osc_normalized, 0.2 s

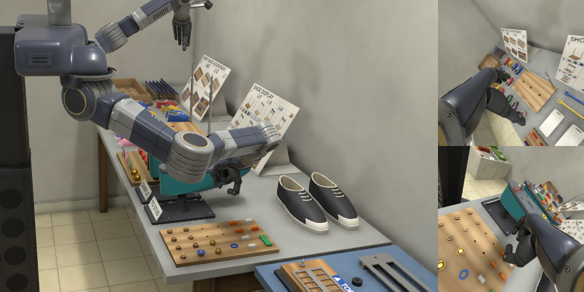R 464 -163 124, -2 5 -100, -40 92 6, 14, tips 17 26 107, 17 68 108, 6 43 74, -10 40 66, -21 39 60. L 539 558 429, -1 0 -100, -34 -94 0, 96, tips 15 12 123, 21 -106 124, 4 -106 125, -13 -107 122, -28 -104 102. Base. Camera -42 -1451 753, 33 88 -33, 94 -33 6

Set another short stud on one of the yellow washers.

[-0.131, -0.185, -0.186, 0.013, 0.001, 0.219, 0.71, 0.000, 0.000, 0.000, 0.000, 0.000, 0.000, 0.000, 0.000, 0.000, 0.000, 0.000, 0.000, 0.000, 0.000, 0.000, 0.000, 0.000, 0.000, 0.000, 0.000, 0.000, -1.00, 0.000, 0.000, 0.000, 0.000, 0.000, 0.000, 0.000, 0.000, 0.000, 0.000, 0.000, 0.000, 0.000, 0.000, 0.000, 0.000, 0.000, 0.000]
